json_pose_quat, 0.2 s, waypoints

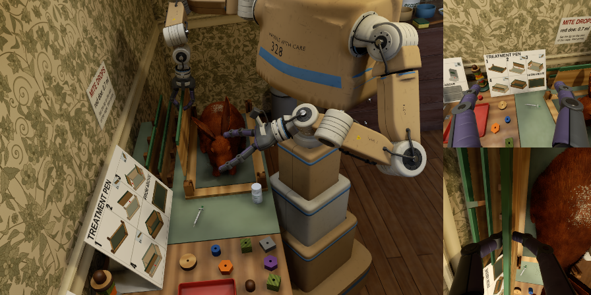R 310 -396 238, 10 -7 -99, -83 55 -12, 2, tips 0 -22 144, 0 -3 142. L 443 100 377, 71 -60 -37, -65 -76 0, 126, tips 0 75 146, 0 -74 147. Base. Camera 838 766 984, -40 -69 -61, -81 57 -12
{"right": {"position": [0.310, -0.396, 0.238], "rotation": [0.029, -0.472, 0.879, -0.055], "gripper": 0.002, "thumb": [0.000, -0.022, 0.144], "index": [0.000, -0.003, 0.142]}, "left": {"position": [0.443, 0.100, 0.377], "rotation": [0.193, 0.778, -0.285, 0.526], "gripper": 0.126, "thumb": [0.000, 0.075, 0.146], "index": [0.000, -0.074, 0.147]}, "base": [0.000, 0.000, 0.000]}

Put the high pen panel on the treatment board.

{"right": {"position": [0.305, -0.393, 0.237], "rotation": [0.028, -0.472, 0.879, -0.054], "gripper": 0.000, "thumb": [0.000, 0.004, 0.132], "index": [0.000, -0.034, 0.117]}, "left": {"position": [0.443, 0.101, 0.377]}}
